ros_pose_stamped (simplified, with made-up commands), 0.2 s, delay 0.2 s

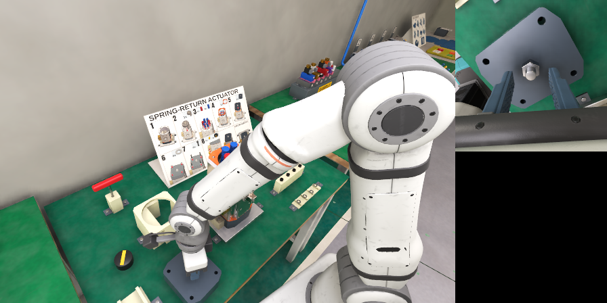R 321 265 818, 0 0 -100, 96 -27 0, 42. Base. Camera 59 390 1451, 61 -46 -65, -54 -84 8
pose: {position: {x: 0.3213, y: 0.2648, z: 0.8184}, orientation: {x: 0.795, y: 0.606, z: -0.003, w: 0.000}}
gripper: {position: 0.0423}
base: {forward: 0.0000, left: 0.0000, turn_left: 0.000}

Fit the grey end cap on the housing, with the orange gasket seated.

pose: {position: {x: 0.3213, y: 0.2647, z: 0.7935}, orientation: {x: 0.795, y: 0.606, z: -0.003, w: 0.000}}
